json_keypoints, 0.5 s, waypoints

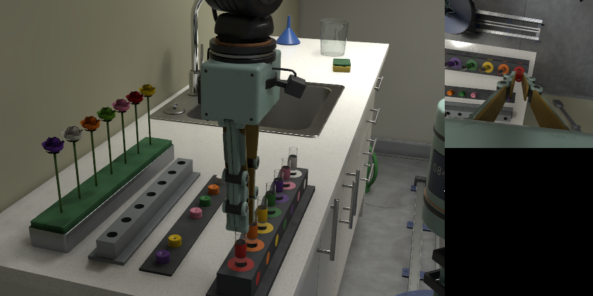R 881 353 143, 0 0 -100, 66 75 0, 19. Base. Camera 1194 1057 562, -35 -86 -38, -93 37 0
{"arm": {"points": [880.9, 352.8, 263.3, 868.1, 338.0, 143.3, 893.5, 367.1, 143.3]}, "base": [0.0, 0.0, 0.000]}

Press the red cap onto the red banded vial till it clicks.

{"arm": {"points": [880.9, 352.7, 248.5, 871.7, 342.2, 128.5, 889.8, 362.8, 128.5]}}
